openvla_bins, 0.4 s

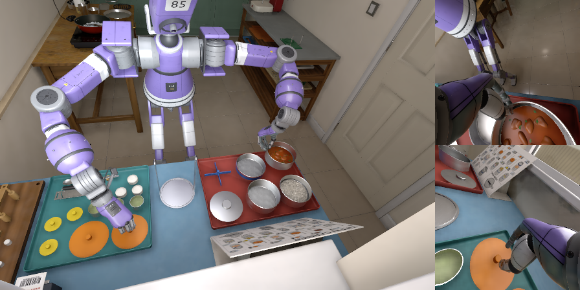R -325 284 804, -10 68 73, 80 49 -35, 17, tips 15 25 124, 15 69 126, 6 44 74, -10 40 66. L 247 5 1089, 16 80 57, 78 25 -57, 0, tips 16 -41 124, 20 -55 125, 4 -55 125, -12 -50 122. Base. Camera 879, 10 -68 -73

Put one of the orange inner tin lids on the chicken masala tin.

128 128 128 128 128 128 45 128 128 128 128 128 128 128 128 128 128 128 128 62 116 105 128 132 131 1 128 128 128 128 128 128 128 128 128 128 128 128 128 128 128
